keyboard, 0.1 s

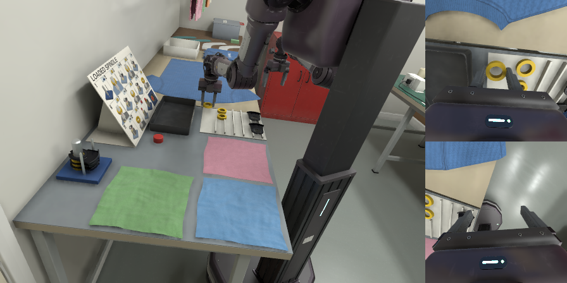R 377 459 1312, 0 100 0, 91 0 42, 110. L 47 563 1203, 0 100 0, 100 0 -3, 44. Base. Camera 606, 7 55 84, 99 -12 0

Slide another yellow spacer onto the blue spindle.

L> a10 r4 s15 q2 x10
